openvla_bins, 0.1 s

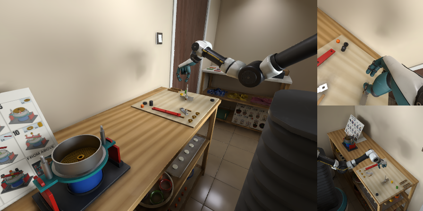R 158 -167 973, -2 91 41, -82 -25 52, 25, tips 15 27 124, 24 67 125, 6 67 125, -10 41 66, -21 39 60. Base. Camera 425, 2 -91 -41

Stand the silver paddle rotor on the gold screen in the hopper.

137 123 141 129 140 132 69 128 128 128 128 128 128 128 128 128 128 128 128 128 128 128 128 128 128
